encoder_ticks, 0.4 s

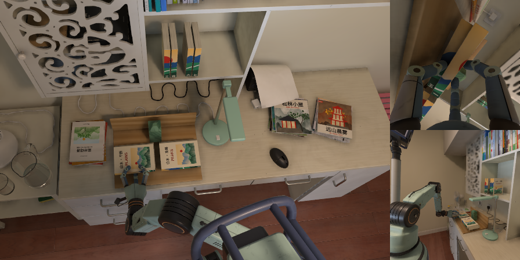R joints -48 63 92 67 -73 -21, 527 329 64, 93 -25 -26, 26 -6 96, 37, tips 0 -26 147, 23 13 147, -23 13 147. Torso joints 254. Base. Camera 33 375 1457, 38 -23 -90, -37 -92 8
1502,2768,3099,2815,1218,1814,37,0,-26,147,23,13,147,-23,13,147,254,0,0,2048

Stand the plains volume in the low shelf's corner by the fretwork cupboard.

1498,2766,3105,2817,1215,1817,2,0,-12,141,7,4,140,-6,4,140,254,0,0,2048
